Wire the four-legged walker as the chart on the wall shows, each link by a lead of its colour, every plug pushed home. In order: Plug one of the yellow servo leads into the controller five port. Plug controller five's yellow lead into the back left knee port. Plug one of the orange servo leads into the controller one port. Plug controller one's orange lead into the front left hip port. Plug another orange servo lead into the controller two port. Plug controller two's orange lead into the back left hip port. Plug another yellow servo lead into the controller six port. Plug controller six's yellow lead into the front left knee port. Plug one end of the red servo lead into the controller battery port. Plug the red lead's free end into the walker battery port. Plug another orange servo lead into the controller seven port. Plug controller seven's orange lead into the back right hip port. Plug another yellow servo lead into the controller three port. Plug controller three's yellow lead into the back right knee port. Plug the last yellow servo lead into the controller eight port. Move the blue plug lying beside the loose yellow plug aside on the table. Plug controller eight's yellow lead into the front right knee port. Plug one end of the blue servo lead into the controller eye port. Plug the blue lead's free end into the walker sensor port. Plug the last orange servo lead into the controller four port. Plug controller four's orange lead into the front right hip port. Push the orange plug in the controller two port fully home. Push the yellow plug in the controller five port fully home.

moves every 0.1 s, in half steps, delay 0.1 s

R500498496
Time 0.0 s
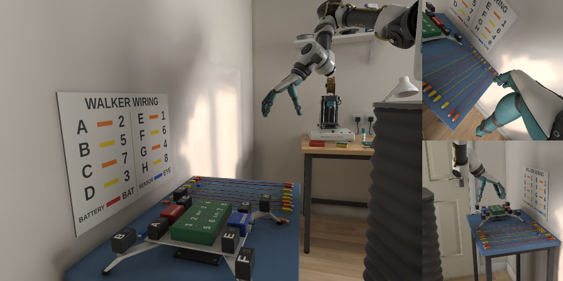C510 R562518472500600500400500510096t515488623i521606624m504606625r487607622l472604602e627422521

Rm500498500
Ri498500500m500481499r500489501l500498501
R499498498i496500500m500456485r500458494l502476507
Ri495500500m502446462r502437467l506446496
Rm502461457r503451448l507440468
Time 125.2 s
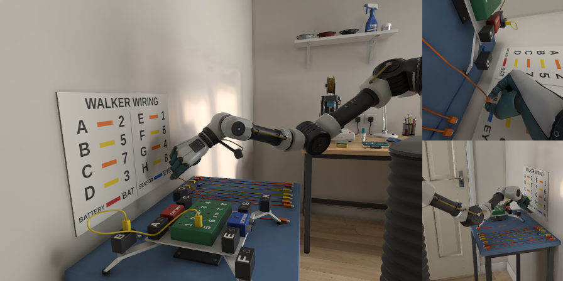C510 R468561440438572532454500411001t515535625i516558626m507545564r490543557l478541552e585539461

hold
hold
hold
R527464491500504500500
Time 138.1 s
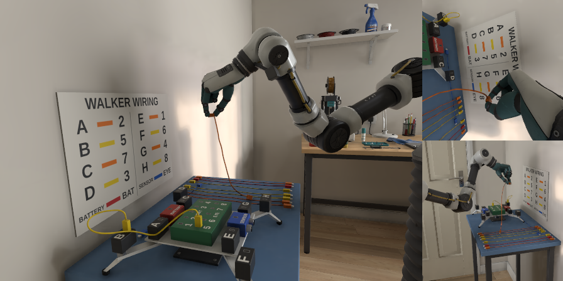C510 R499512425478583552405493471001t515536624i516559626m507545564r490543557l478541552e581530428

R505496521 B504503503
R504498511 B502502502
hold
hold
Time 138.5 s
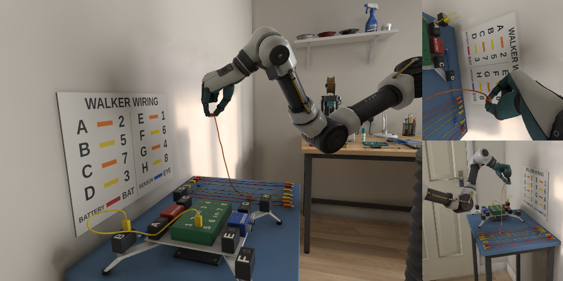C510 R499512425478583552405494470001t515536624i516559626m507545564r490543557l478541552e580530429

hold
hold
R490506466487506500500
R477516435474514498500
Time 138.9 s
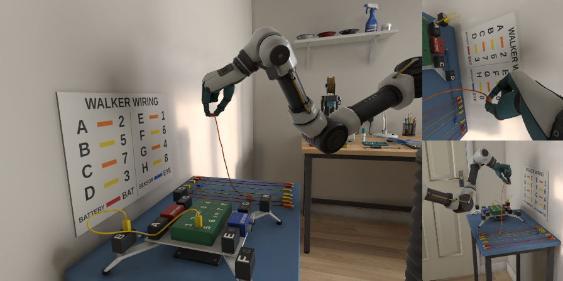C510 R499512425478583552405494470001t515536624i516559626m507545564r490543557l478541552e580530428

R473520417466516496500
R473516421465516498500t501510497i502490497
R474514427464516500500t501511497i502488497m500500499r500500499
R475512429464516500500t501510497i502490497
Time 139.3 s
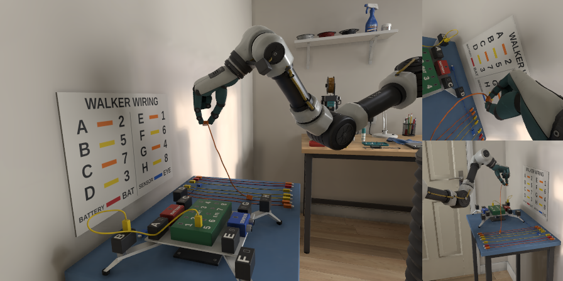C510 R494517410485592535402491482001t515536624i516559626m507545564r490543557l478541552e580525418

R476512432464516500500t500509497i501491497
R474510431463516502500t501510497i501490497
R475512434463516502500t501511497i501488497
R474512431463516502500t501513496i502487496l501500499
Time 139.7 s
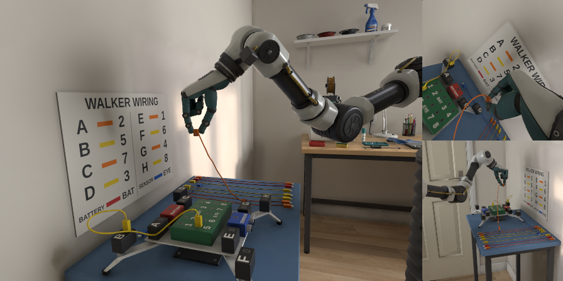C510 R487520393488599510401488498001t515536624i516559626m507545563r490543557l478541552e580518410

R475514434465516502500t502514496i503485495
R475516434464516504500t502516495i503483494
R475522434464516504500t502518494i503482493
R477526435464516504500m500500499
